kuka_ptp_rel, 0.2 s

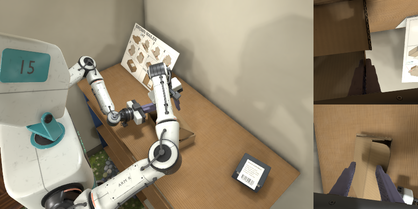R joints 107 5 -85 71 90 -95 -22, 542 18 226, 27 -1 -96, -96 3 -27, 49. L joints 83 41 -120 124 -18 -86 115, 565 163 110, 99 0 -15, 0 100 -2, 3. Torso joints 366. Base. Camera 180 -496 979, 32 58 -75, 87 -49 0

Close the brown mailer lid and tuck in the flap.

R: PTP_REL {A1 -1.46, A2 1.19, A3 -0.51, A4 3.99, A5 -0.90, A6 0.97, A7 2.72}
R: GRIP(49.4)
L: PTP_REL {A1 -0.48, A2 0.05, A3 -0.19, A4 0.01, A5 -0.58, A6 -0.20, A7 0.19}
L: GRIP(2.5)
